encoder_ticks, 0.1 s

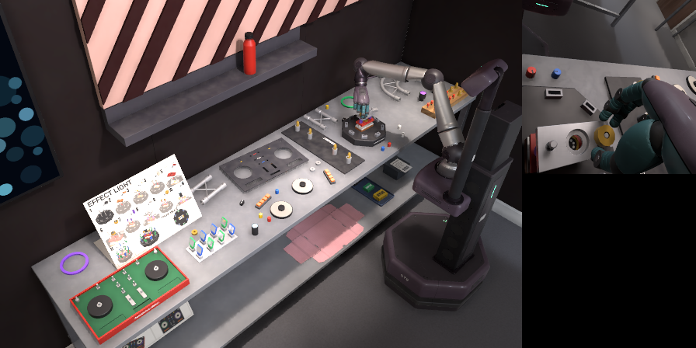R joints 18 48 46 57 -1 105 -119, 540 91 141, 0 0 -100, -78 63 0, 33, tips 15 23 124, 24 71 126, 6 71 125, -10 40 66, -21 39 60. Torso joints 444. Base. Camera -722 1803 1588, 57 -48 -67, -64 -77 -1
2258,2591,2571,2702,2042,3243,693,33,15,23,124,24,71,126,6,71,125,-10,40,66,-21,39,60,444,0,0,2048

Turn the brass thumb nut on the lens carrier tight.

2257,2591,2570,2701,2042,3244,694,11,15,35,124,24,59,126,6,59,125,-10,41,65,-21,39,59,444,0,0,2048
